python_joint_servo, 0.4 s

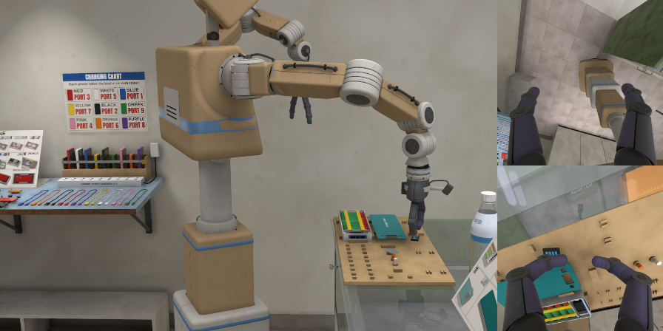R joints 92 52 -124 74 -59 10 -109, 404 -478 48, 0 0 -100, -72 -69 0, 34, tips 0 -26 130, 0 24 131. L joints 131 21 -127 103 -62 32 -103, 396 217 267, 0 0 -100, 0 -100 0, 126, tips 0 75 146, 0 -74 147. Torso joints 744. Base. Camera -525 -1775 580, 33 92 -22, 94 -35 -3
right.servo_j([1.613, 0.901, -2.168, 1.285, -1.027, 0.176, -1.905])
right.gripper.move(0.034)
right.move_thumb(0.000, -0.026, 0.130)
right.move_index(0.000, 0.024, 0.131)
left.servo_j([2.280, 0.369, -2.219, 1.792, -1.082, 0.561, -1.797])
left.gripper.move(0.126)
left.move_thumb(0.000, 0.075, 0.146)
left.move_index(0.000, -0.074, 0.147)
torso.move(0.744)
base.move(0.000, 0.000, 0.000)

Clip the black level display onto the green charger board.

right.servo_j([1.614, 0.815, -2.151, 1.259, -1.047, 0.190, -1.893])
right.move_index(0.000, 0.025, 0.131)
